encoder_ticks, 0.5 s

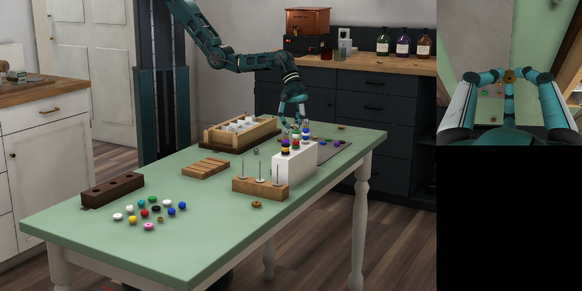R joints -37 35 64 -21 -64 -147, 534 312 91, 0 0 -100, -99 -13 0, 21, tips 0 -18 152, 16 9 153, -17 10 152. Torso joints 762. Base. Camera 2267 -693 644, -88 36 -30, 38 92 -2
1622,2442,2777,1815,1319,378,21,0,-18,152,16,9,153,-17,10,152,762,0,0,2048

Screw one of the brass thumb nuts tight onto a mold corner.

1620,2466,2722,1810,1341,389,7,0,-10,149,4,2,147,-7,5,148,762,-83,6,1939
